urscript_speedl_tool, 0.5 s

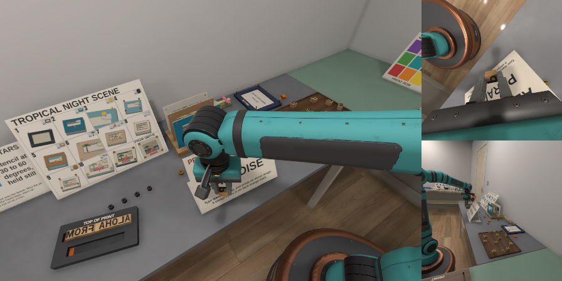R 6 500 282, 12 99 -1, -99 12 11, 24. Base. Camera 632, -4 73 68, 100 6 0

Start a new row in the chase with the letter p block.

speedl(in_tool([0.139, 0.252, -0.029, 0.05, 0.14, 1.07]), a=5)
rq_move(255)
set_base([0.000, 0.000, 0.000])
